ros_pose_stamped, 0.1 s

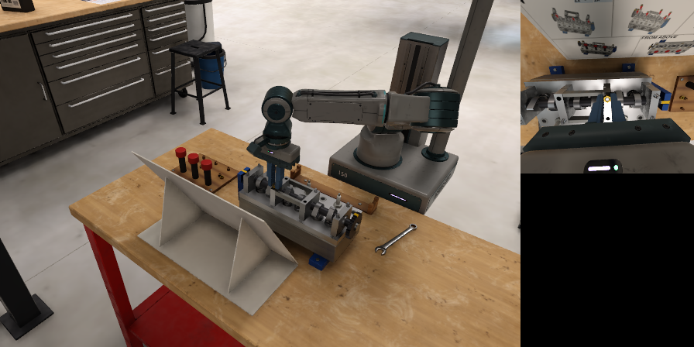R 536 -86 173, 0 -1 -100, 8 -100 1, 12. Base. Camera 1190 403 783, -63 -52 -58, -64 77 0
pose: {position: {x: 0.5360, y: -0.0858, z: 0.1733}, orientation: {x: 0.999, y: 0.042, z: 0.002, w: 0.004}}
gripper: {position: 0.0120}
base: {forward: 0.0000, left: 0.0000, turn_left: 0.000}

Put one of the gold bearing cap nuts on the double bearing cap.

pose: {position: {x: 0.5361, y: -0.0837, z: 0.1753}, orientation: {x: 0.990, y: -0.141, z: 0.006, w: 0.005}}
gripper: {position: 0.0000}
